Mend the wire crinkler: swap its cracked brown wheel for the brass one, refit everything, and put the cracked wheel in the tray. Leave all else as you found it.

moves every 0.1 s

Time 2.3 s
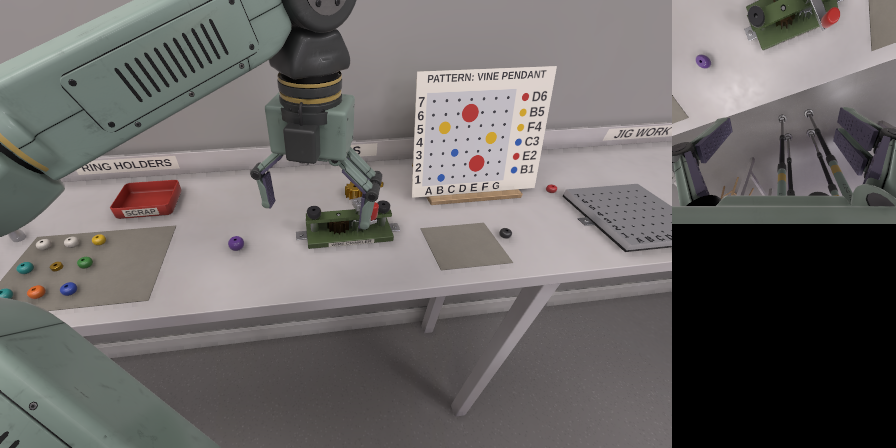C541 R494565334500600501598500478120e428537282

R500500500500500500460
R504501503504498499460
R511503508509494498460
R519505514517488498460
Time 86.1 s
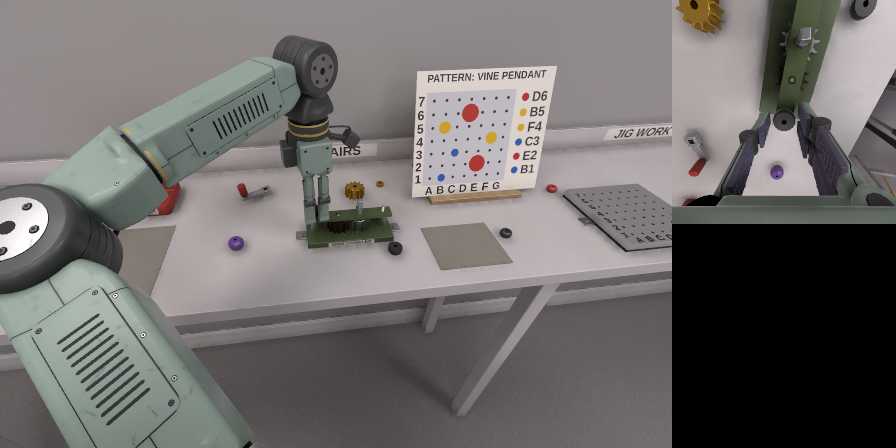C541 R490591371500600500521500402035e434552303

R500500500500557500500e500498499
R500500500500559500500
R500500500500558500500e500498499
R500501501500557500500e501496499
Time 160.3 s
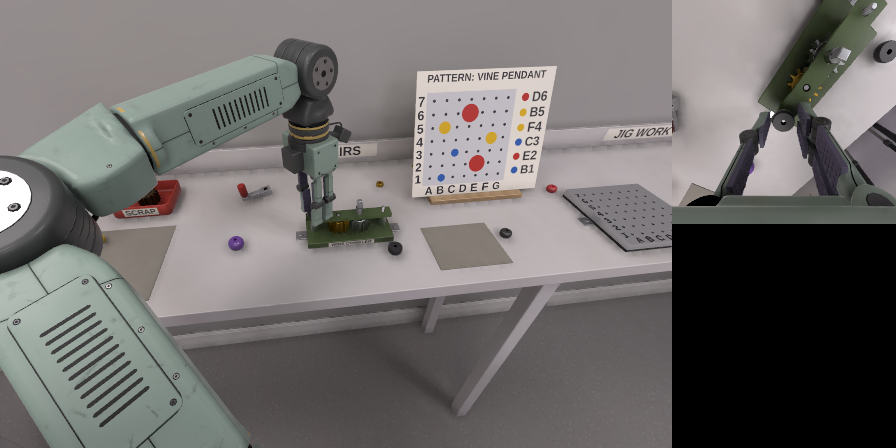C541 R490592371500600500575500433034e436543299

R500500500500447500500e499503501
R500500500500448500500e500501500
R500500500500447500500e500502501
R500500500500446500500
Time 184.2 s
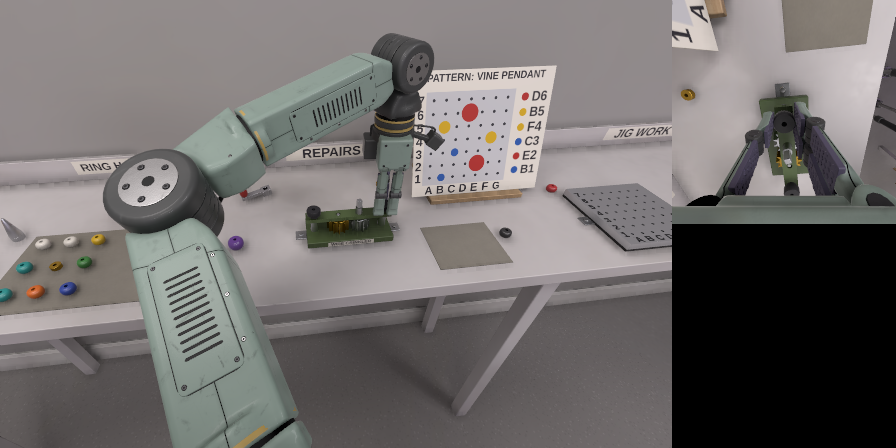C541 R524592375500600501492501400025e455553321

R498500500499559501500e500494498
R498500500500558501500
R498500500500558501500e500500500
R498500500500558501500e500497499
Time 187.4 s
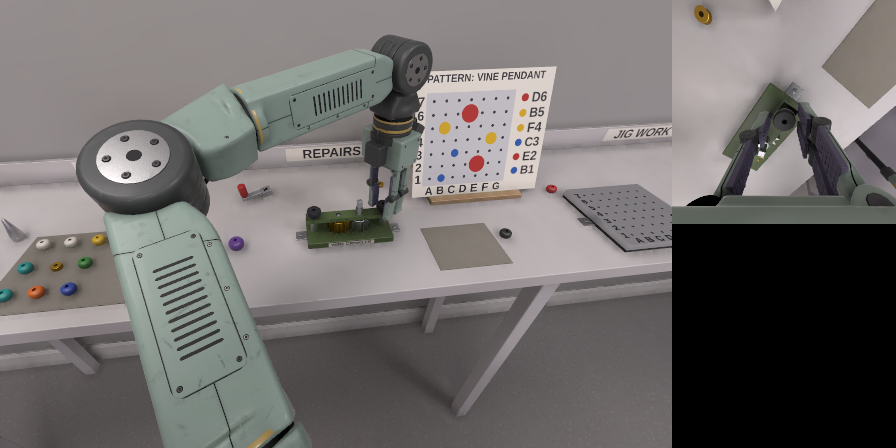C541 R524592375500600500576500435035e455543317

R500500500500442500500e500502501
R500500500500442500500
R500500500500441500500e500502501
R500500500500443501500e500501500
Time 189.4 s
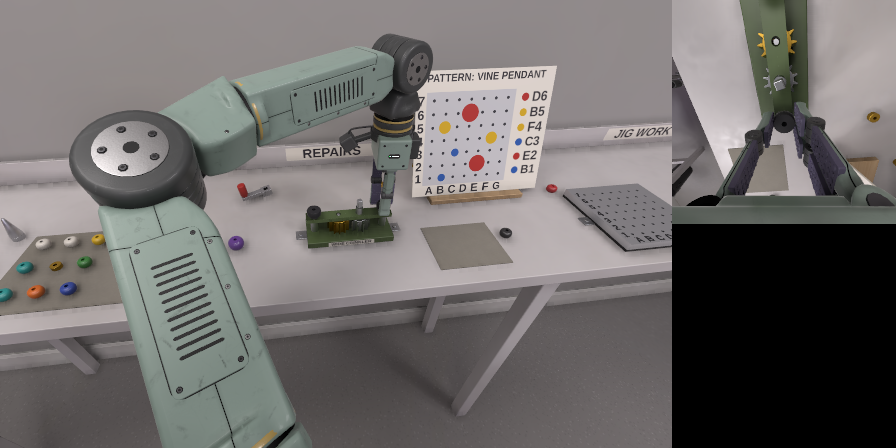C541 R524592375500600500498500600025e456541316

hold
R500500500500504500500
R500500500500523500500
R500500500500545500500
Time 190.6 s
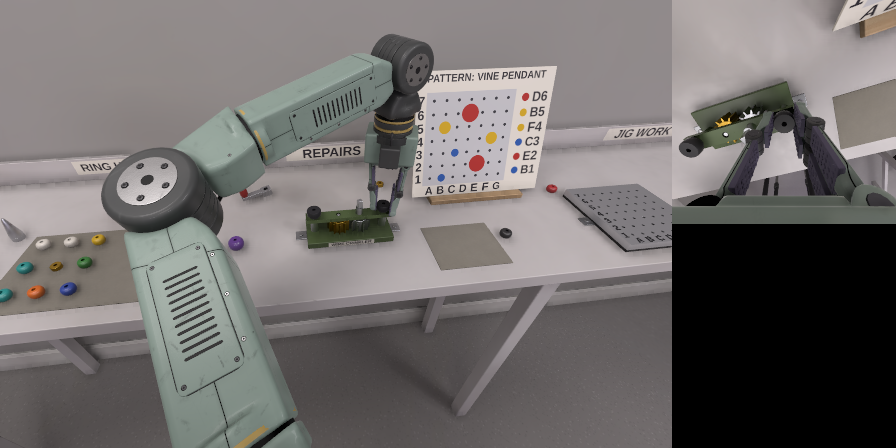C541 R524592375500600500595500470025e455552321

R499500498500558500500
R499500498500557500500
R499500499499559500500e500500500
R498500499499559501500
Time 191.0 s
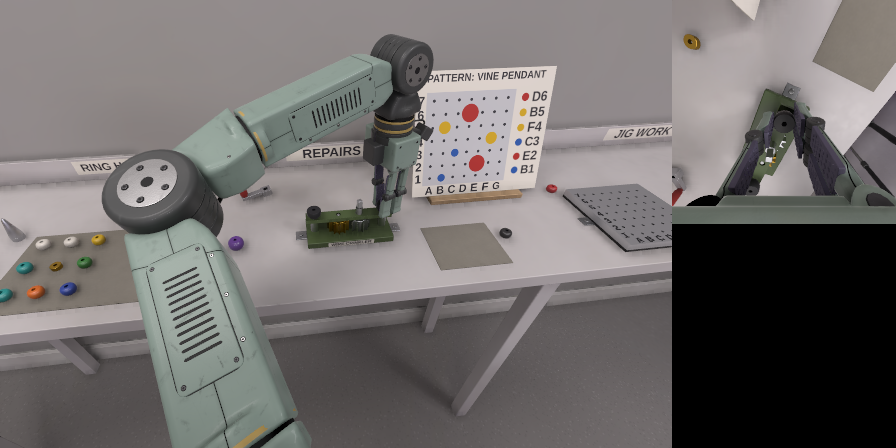C541 R524592375501600500551500414025e455553321

R498500499500557501500e500500500
R498499499500558501500e500495498
R498499499500558501500
R498499500500558501500e500500500
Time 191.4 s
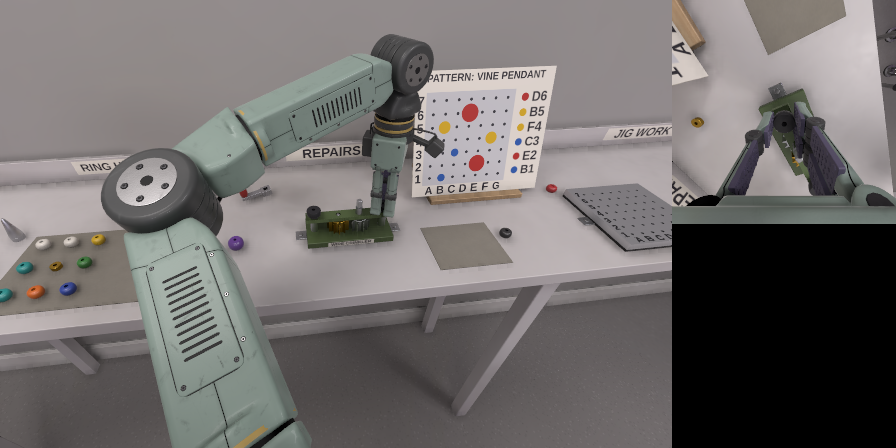C541 R524592375501600500461500408025e455552321

R498499500500558501500e500495498
R498499500500557501500
R498499500500557501500
R498499501500557500500e500497499
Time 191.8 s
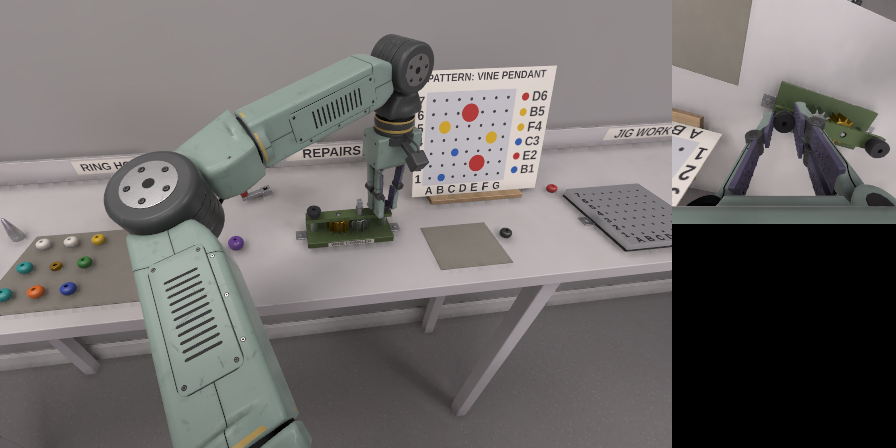C541 R524592375500600500406500467025e455553321

R498499501500558500500
R498499501500559500500e499502500
R498499501501558500500
R499499501501554500500
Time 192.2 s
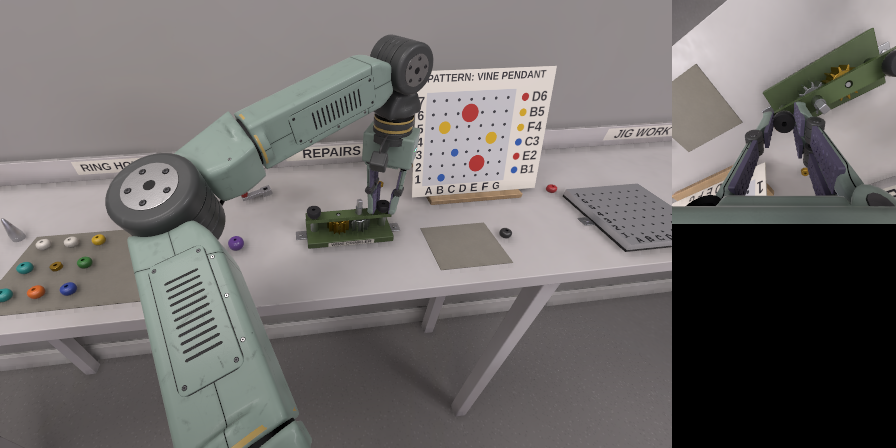C541 R524592375500600500412500548025e455554321

R499499501500535500500
R499499501500513500510
hold
hold
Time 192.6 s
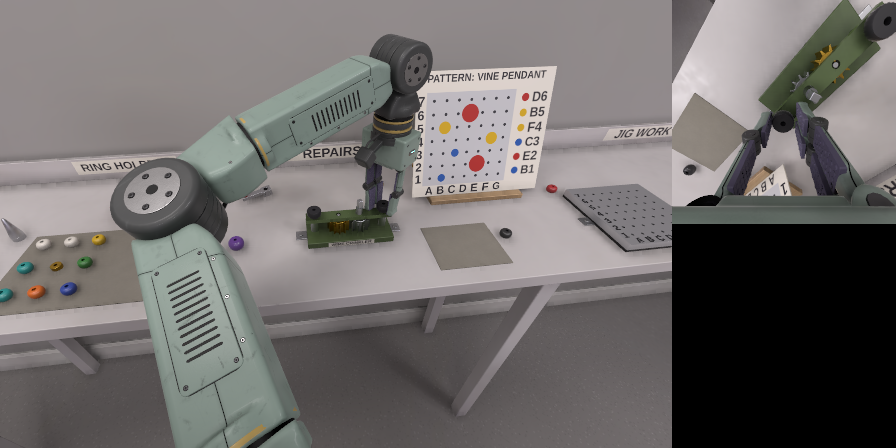C541 R524592375500600500424500565030e455556322

R500500500500500500500
hold
hold
R500500500500477500500
R500500500500453500500
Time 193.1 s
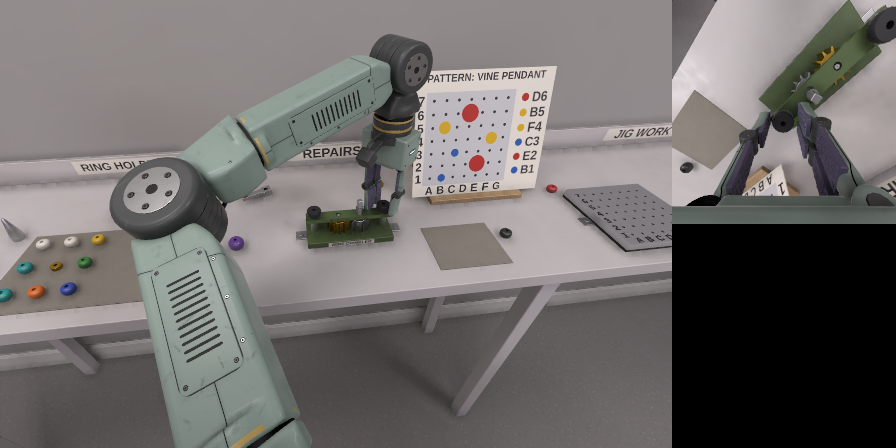C541 R524592375500600500417500556035e455555322

R500500500500443500500
R500500500500443500500
R500500500500443500500
R500500500500442500500
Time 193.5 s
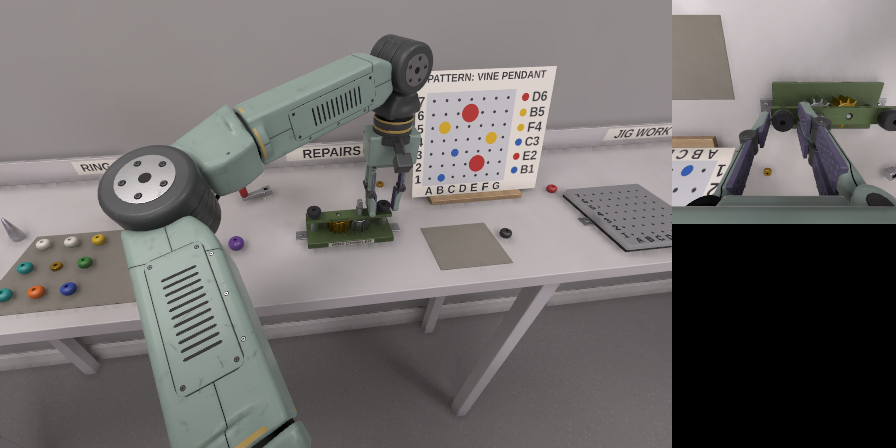C541 R524592375500600500402500478035e455551320

R500500500500441500500
R500500500500441500500
R500500500500443500500
R500500500500443500500
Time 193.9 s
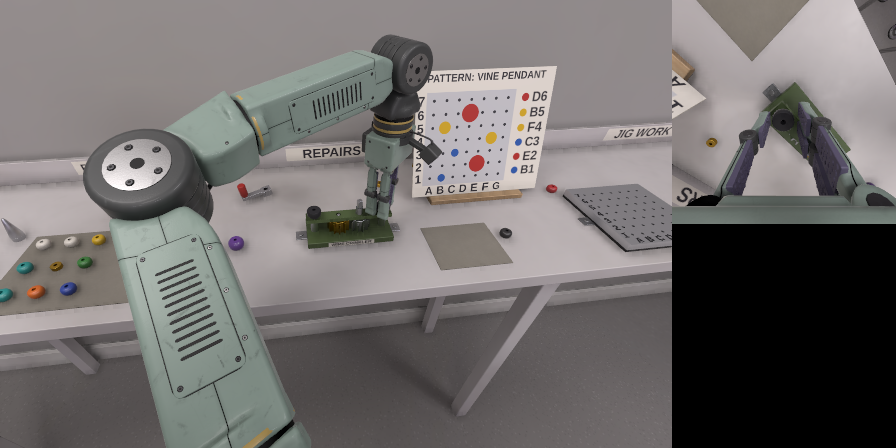C541 R524592375500600500452500412035e455545318

R500500500500442500500e501493497
R500499500500443500500
R500500500500442500500e500500500
R500499500500442500500e499502501
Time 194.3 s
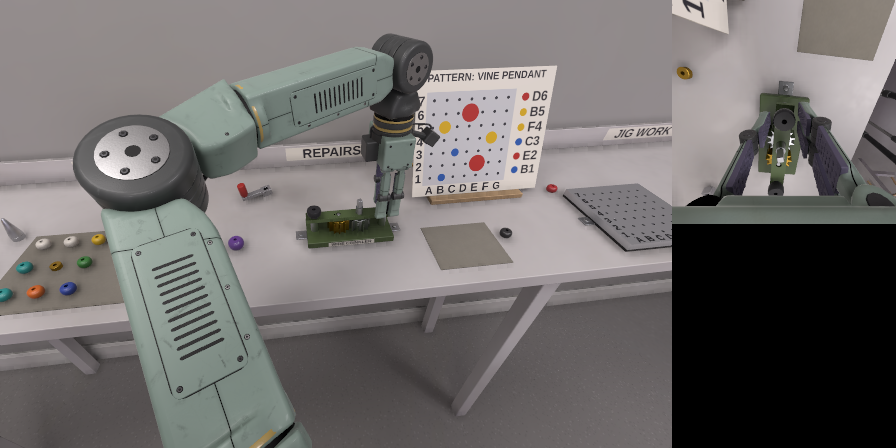C541 R524592375500600500533500405035e455542317

R500501500500442500500e500501501
R500500500500442501500e500502501
R500500500500442501500
R500500500501442500500e499503501
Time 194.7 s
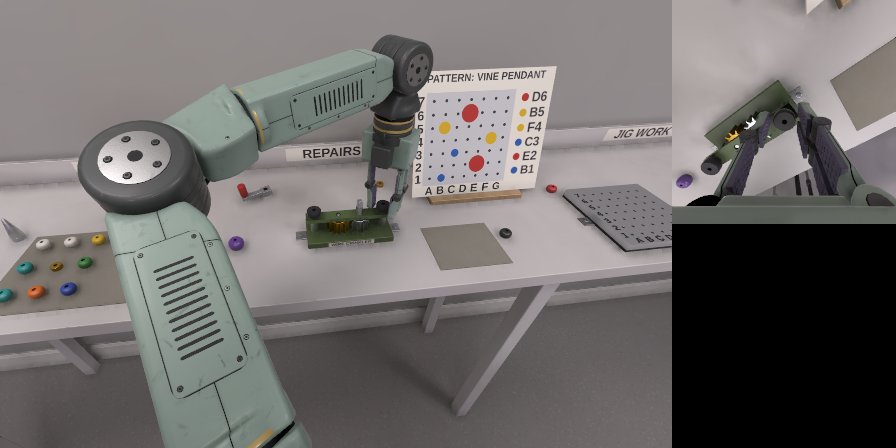C541 R524592375500600500588500452035e455543317

R500500500501442500500
R500500500500443500500e500498499
R500499500500443500500e500502501
R500500500500442500500
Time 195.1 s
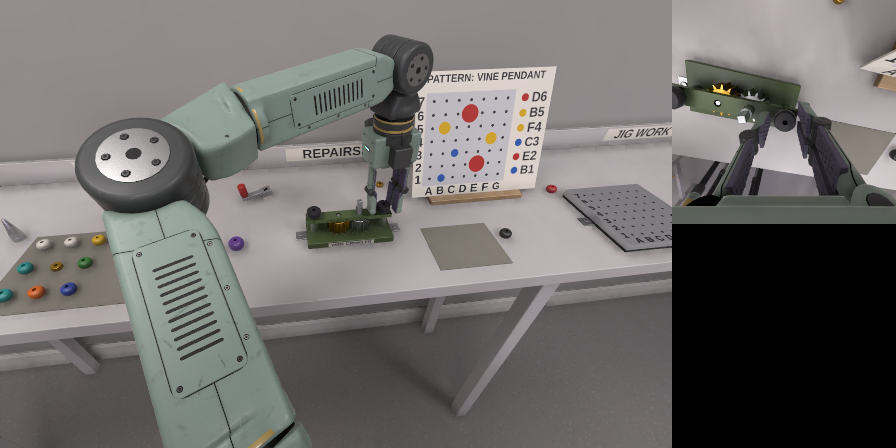C541 R524592375500600500590500543035e455543317

R500501500500443500500e500502501
R500500500500447500500
R500500500500465500500e500500500
hold
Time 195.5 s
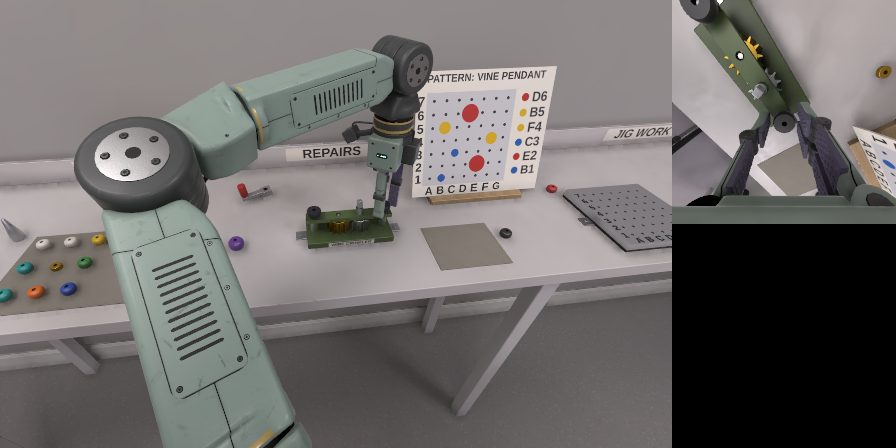C541 R524592375500600500541500591035e455542317

hold
R500501500500500500465
hold
R500500500
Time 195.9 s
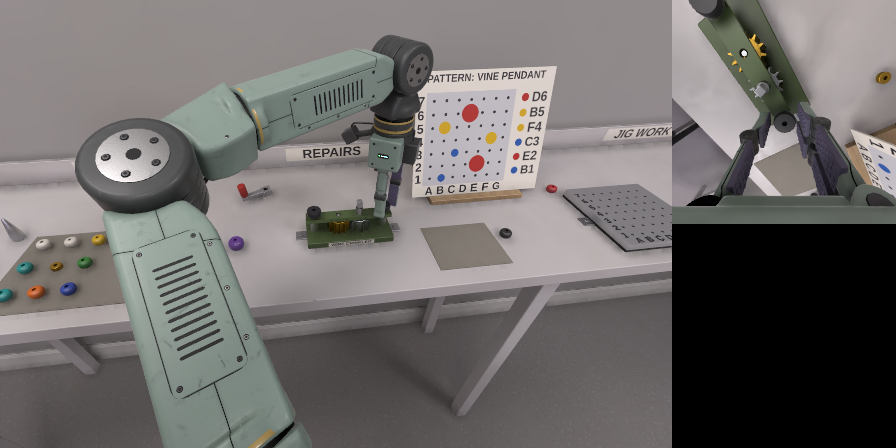C541 R524592375500600500539500592031e455543317

hold
hold
hold
hold
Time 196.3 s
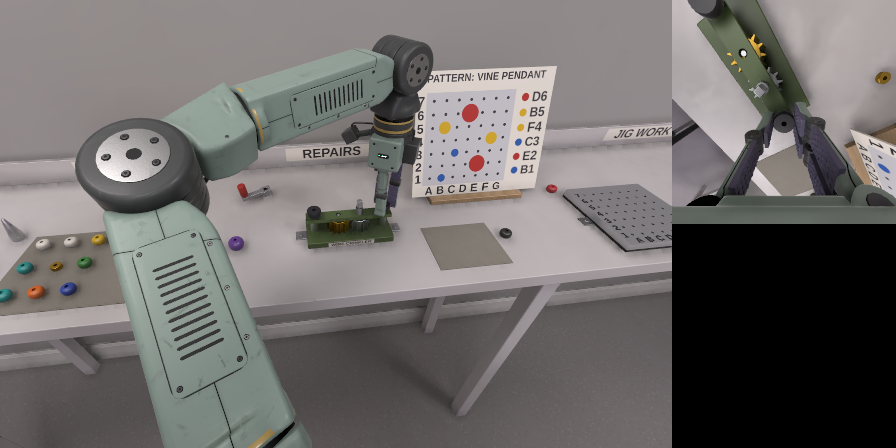C541 R524592375500600500539500592025e455543317

hold
R500500500500504500500
R500500500500524500500
R500500500500545500500
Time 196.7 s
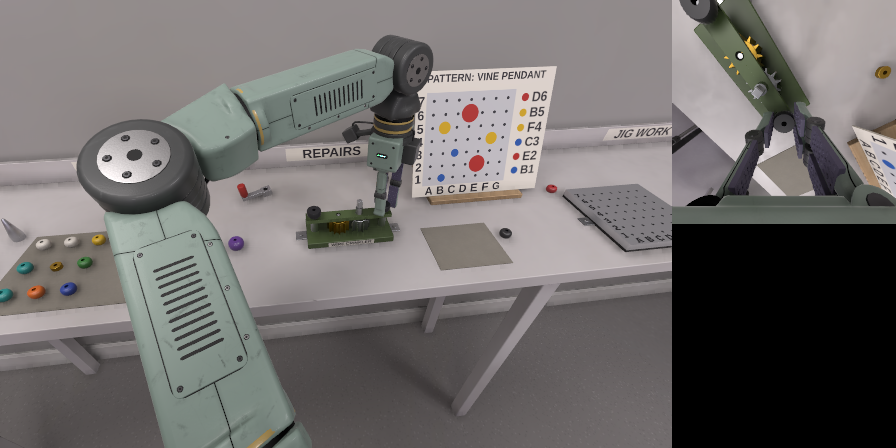C541 R524592375500600500551500586025e455544318

R500499499500556500500
R500499499500557500500
R500499499500558500500
R500499499499558500500
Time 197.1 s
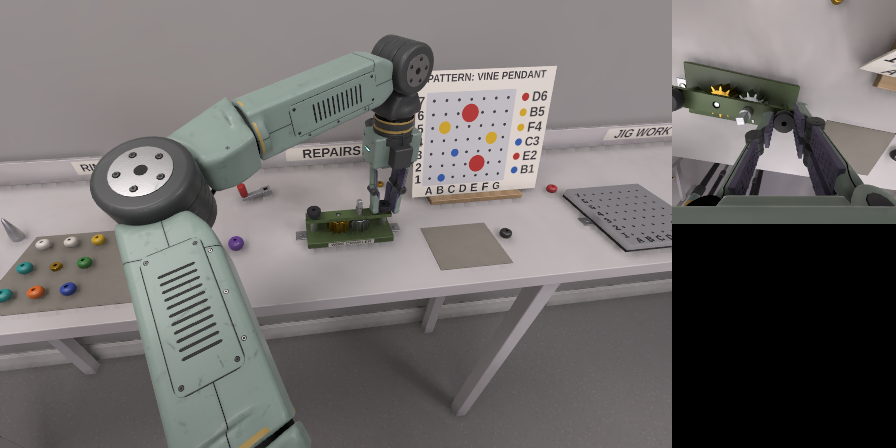C541 R524592375500600501597500523025e455549319

R499499499499559500500
R499499499499557500500e499505501
R499499499500559500500e499499499
R499499499500557500500
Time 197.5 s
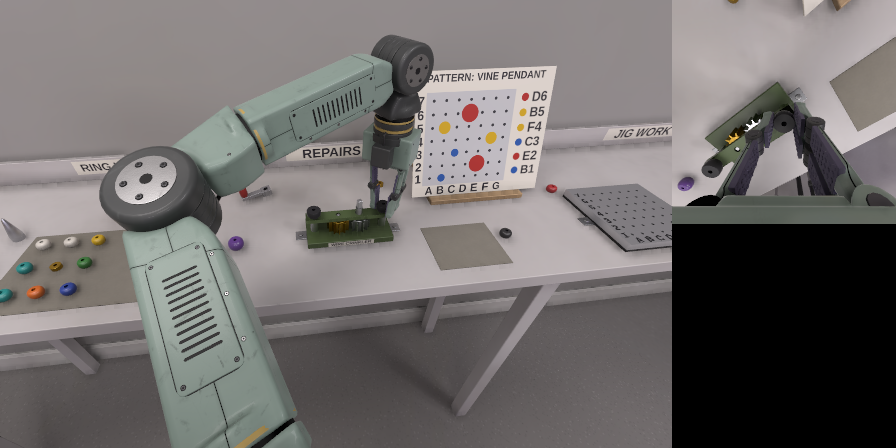C541 R524592375500600500581500442025e455552320

R499499499499557500500
R498499499499557500500e500498499
R498499499500559500500
R498499499500558501500e500500500
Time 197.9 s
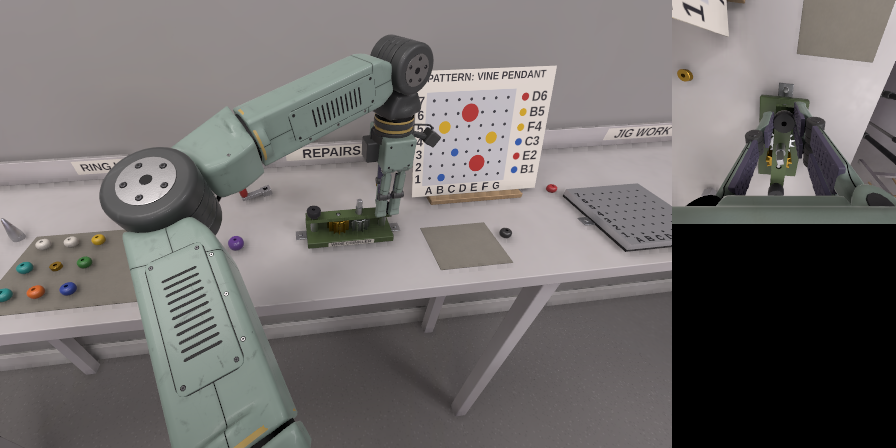C541 R524592375501600500512500401025e454552321

R498499500500558501500e500496499
R498499500500558501500
R498499500500558501500e500501500
R498499500500557500500e500495498
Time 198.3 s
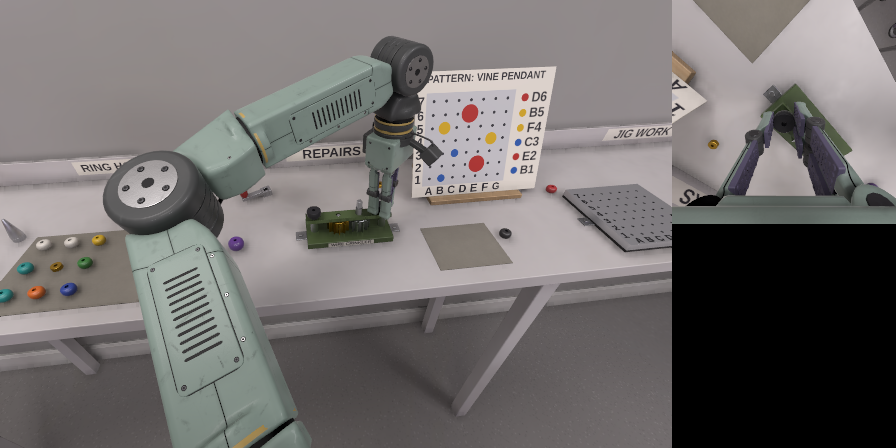C541 R524592375500600500434500425025e455553321

R498499500500558500500
R498499501500558501500
R498499501500558500500e500497499
R499499501500557500500
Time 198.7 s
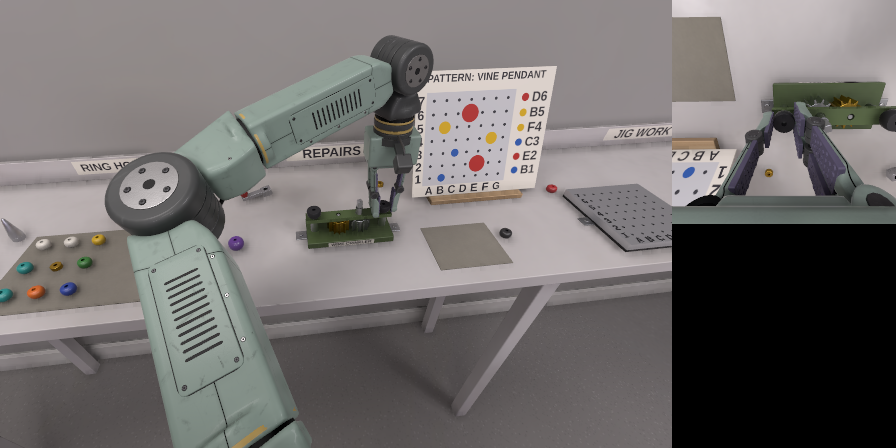C541 R524592375500600500401500489025e455553321

R499499501501557500500
R499499501501553500500
R499499501500534500500
R499499501500514500510
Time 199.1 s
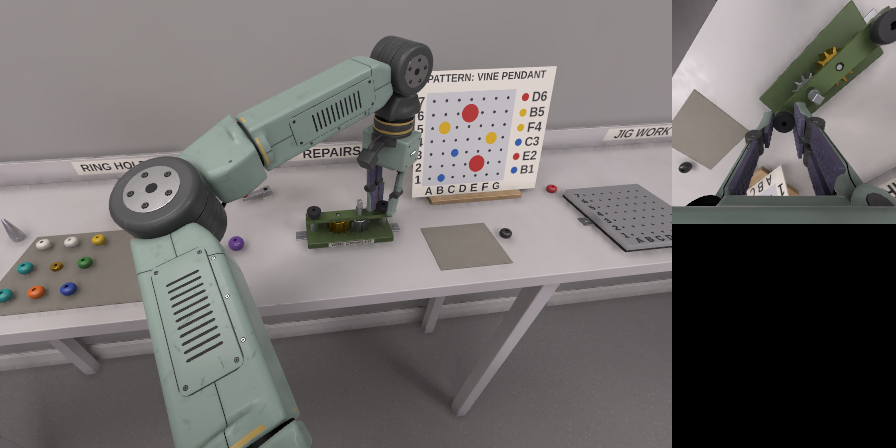C541 R524592375500600500423500564025e455556322

hold
hold
hold
hold
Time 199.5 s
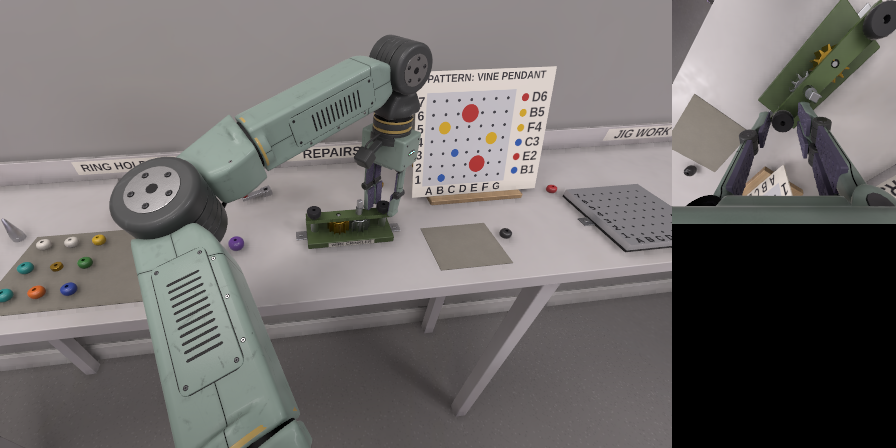C541 R524592375500600500425500566035e455556322

hold
R500500500500478500500
R500500500500457500500e499488495
R500500500500448500500
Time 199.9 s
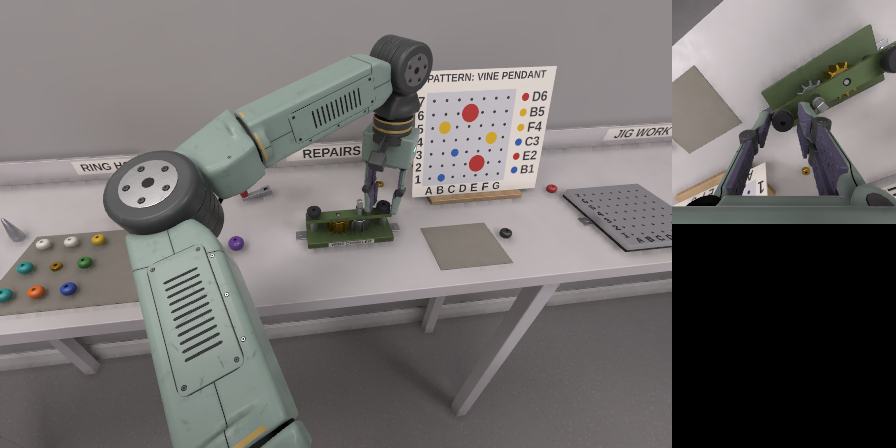C541 R524592375500600500409500541035e455553321

R500500500500447500500
R500500500500446500500
R500500500500446500500
R500500499500446500500
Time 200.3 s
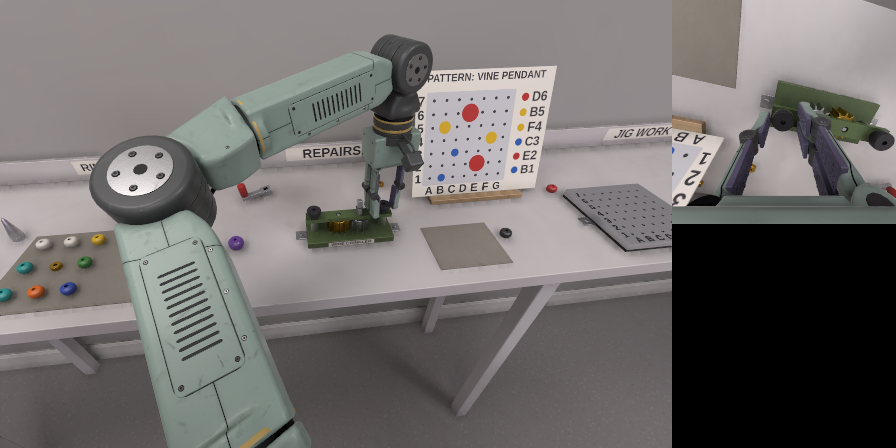C541 R524592375500600500410500457035e455548319

R500500500500446500500
R500500500500446500500
R500499500500446500500
R500499500500447500500e500497499
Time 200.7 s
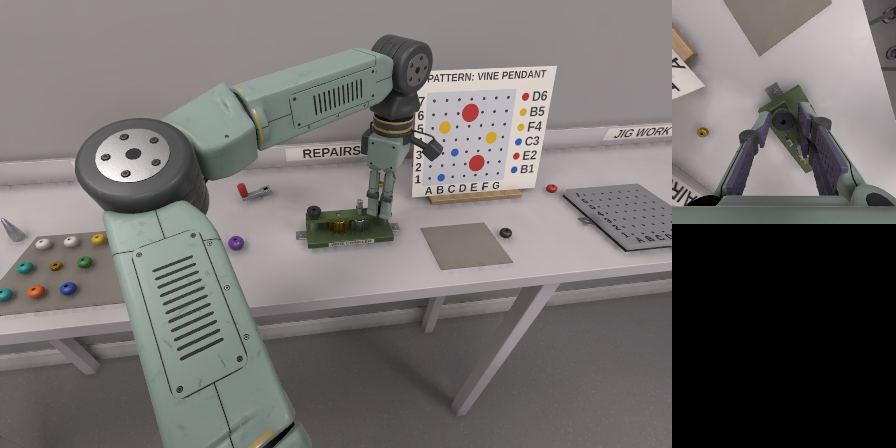C541 R524592375500600500457500410035e455543317

R500500500500447500500
R500501500500446500500e500502501
R500500500500446501500e500502501
R500500500500446500500e500501501
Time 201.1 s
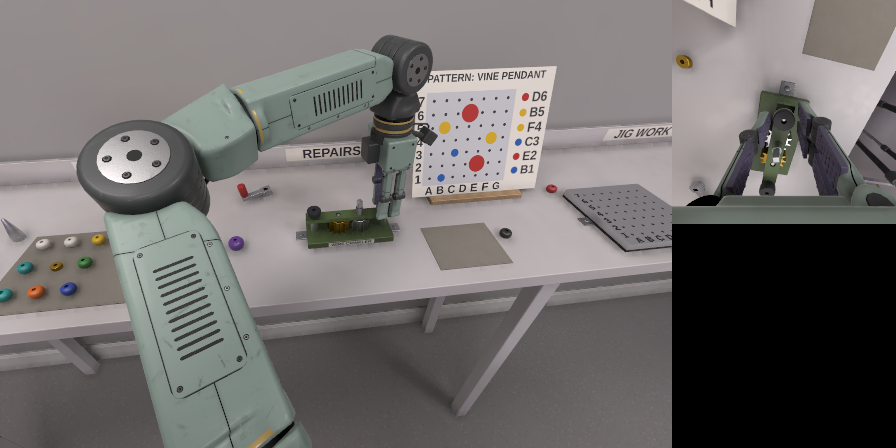C541 R524592375500600500532500405035e455543317

R500500500501447500500e499503501
R500500500500446500500
R500500500500447500500e501499500
R500499500500446500500e500501501
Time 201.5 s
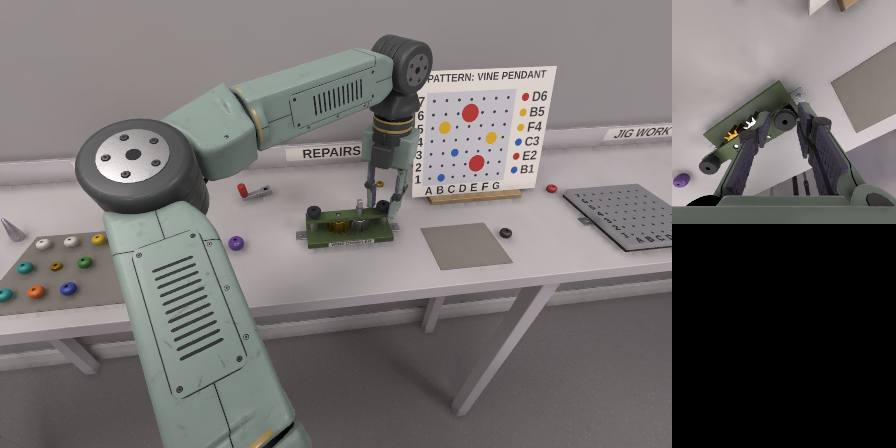C541 R524592375500600500593500464035e455543317

R500500500500446500500
R500500500500447500500e500502501
R500500500500447500500
R500501500500447500500e501498499
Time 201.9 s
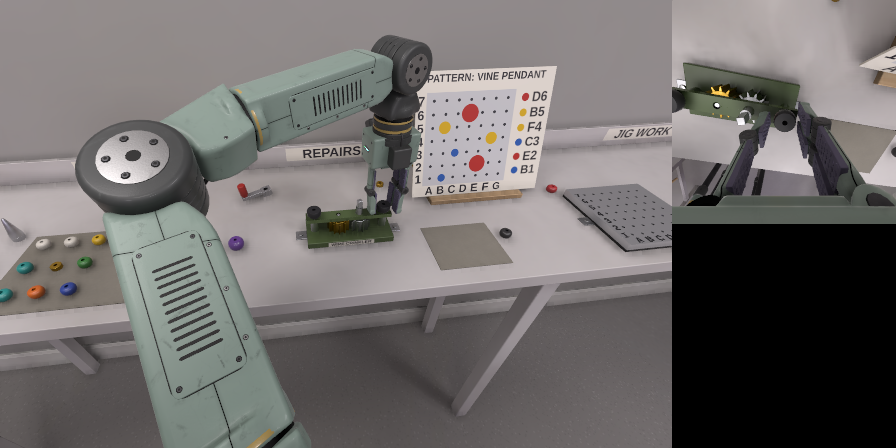C541 R524592375500600500592500539035e455543317

R500500500500447501500e500502501
R500500500500447500500
R500500500500449500500e500498499
R500500500500467500500
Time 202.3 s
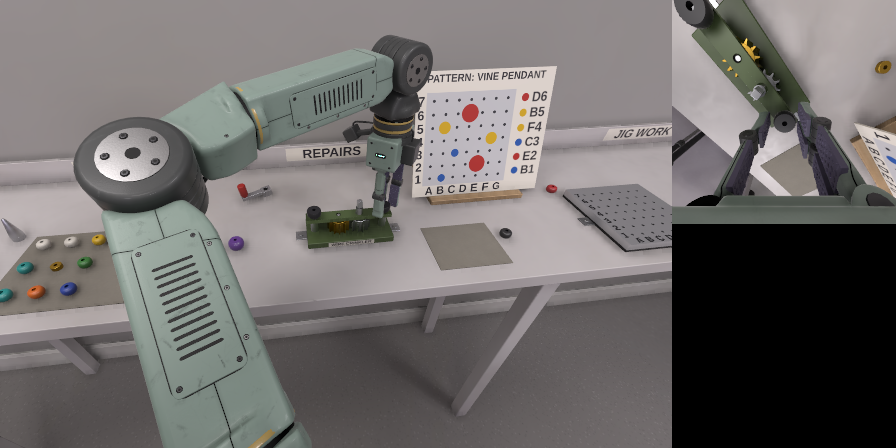C541 R524592375500600500543500590035e455542317

R500500500500488500500
hold
R500500500500500500465
R500500500
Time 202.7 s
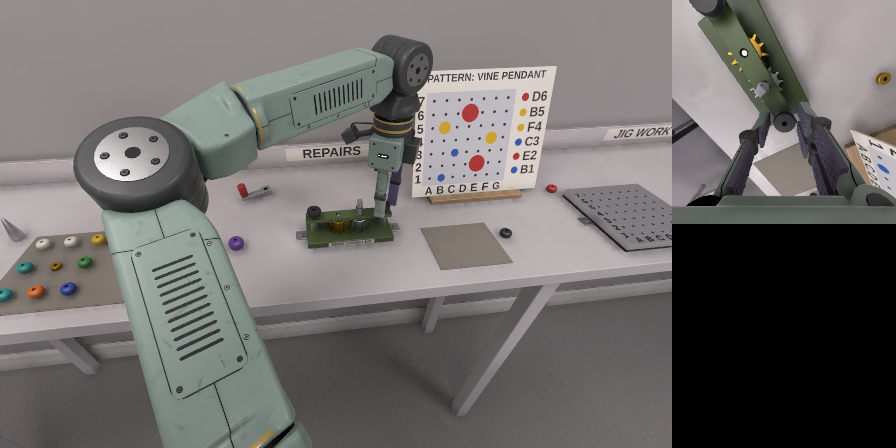C541 R524592375500600500538500592033e455542317

hold
hold
hold
hold
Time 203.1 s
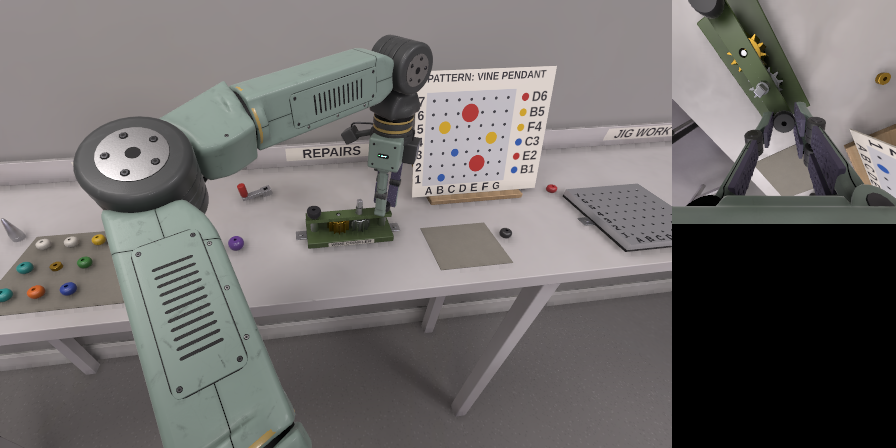C541 R524592375500600500538500592025e455542317

hold
hold
R500500500500504500500
R500500500500524500500
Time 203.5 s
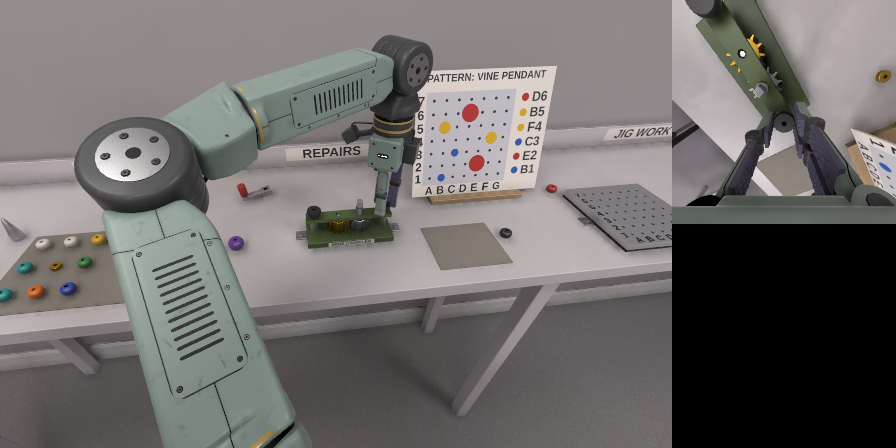C541 R524592375500600500543500590025e455542317

R500500500500545500500
R500500500500556500500
R500499499500558500500e498518507
R500499499500557500500
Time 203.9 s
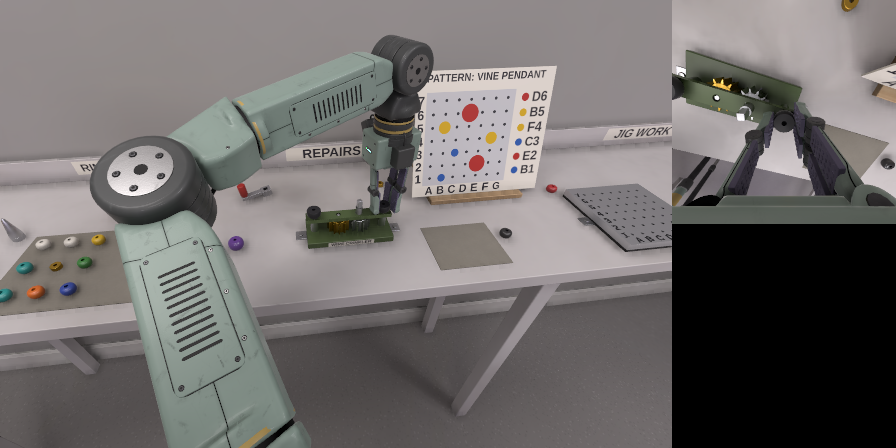C541 R524592375500600500595500532024e455548319

R500499499500557500500
R499499499499558500500
R499499499499559500500e500504501
R499499499499558500500e499497498
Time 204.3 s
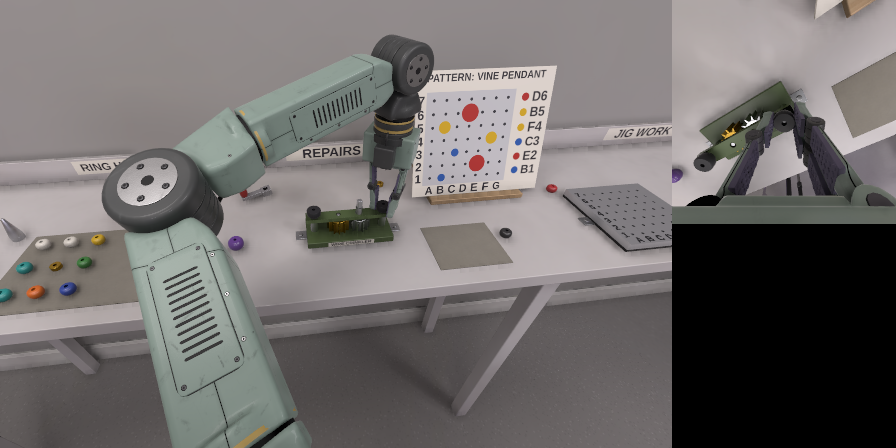C541 R524592375500600500592500460024e455552321

R499499499500557500500
R499499499500558500500e499500500
R499499499499557500500e500497499
R499499499499559500500
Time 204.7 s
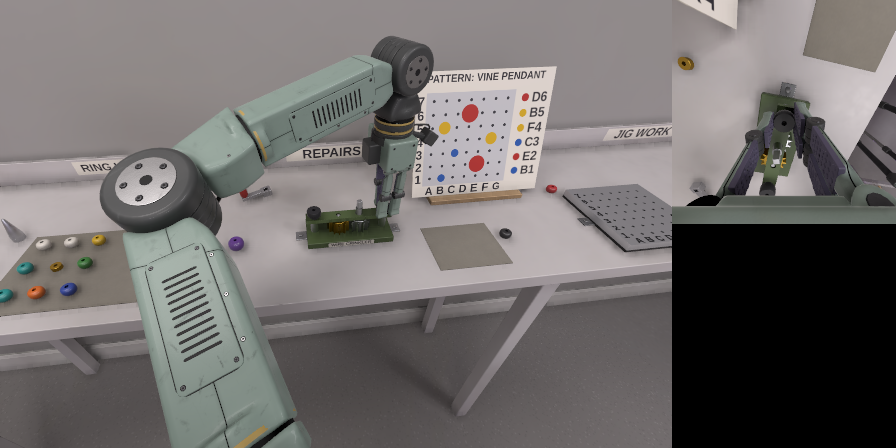C541 R524592375500600501522500402024e454552321

R498499499499558500500e500504501
R498499500499557500500e500497499
R498499500500558501500
R498499500500558501500e501501501
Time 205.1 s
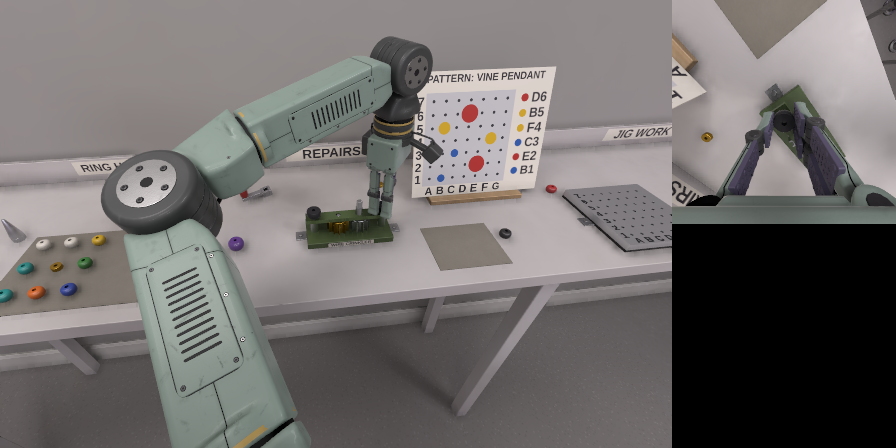C541 R524593375500600500442500418024e454553321

R498499500500558501500e501496499
R498499500500558501500
R499499500500558501500e500500500
R499499500500559501500e500495498
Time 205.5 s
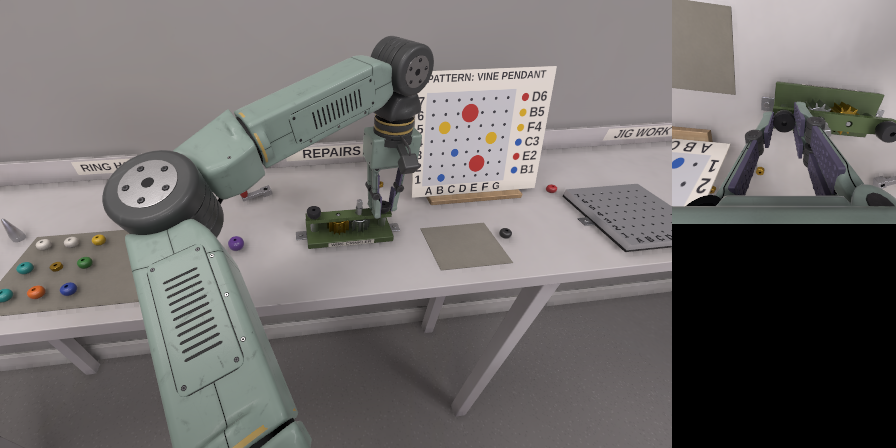C541 R524592375500600500403500477025e455553321

R498499500500559500500
R499499501500560500500
R499499500500555500500
R499499500500536500500
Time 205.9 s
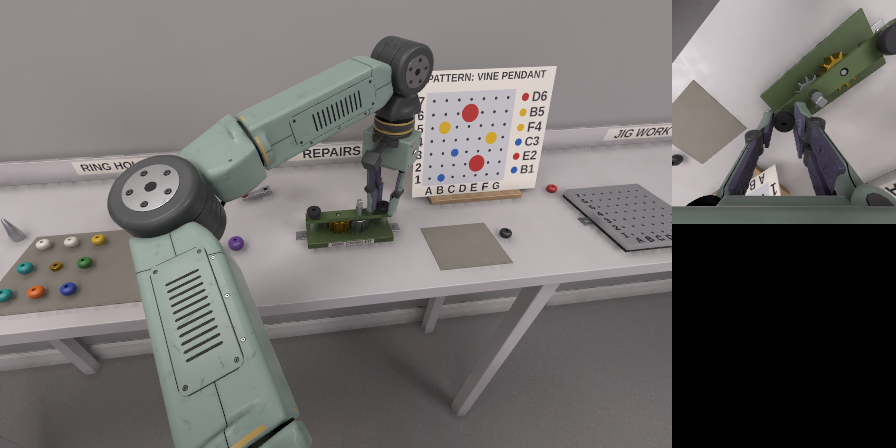C541 R524592375500600500416500554025e455555322

R499499500500516500500
hold
hold
R499498501500501500513
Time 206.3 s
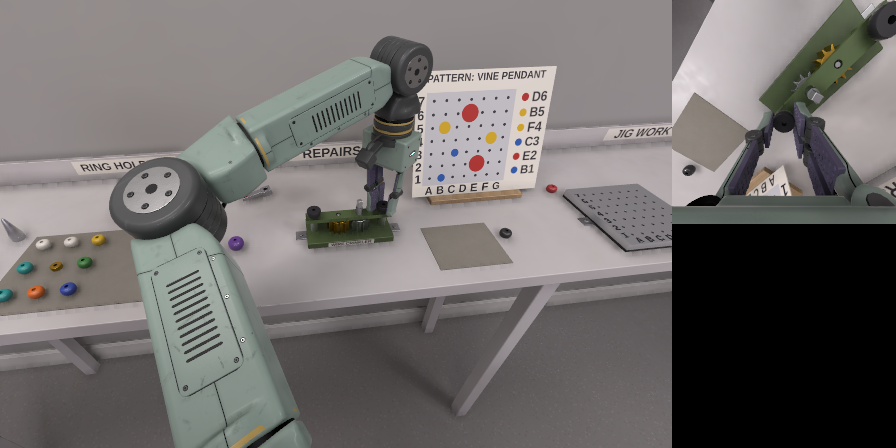C541 R524592375500600500424500565024e455556322

hold
hold
hold
R501499500
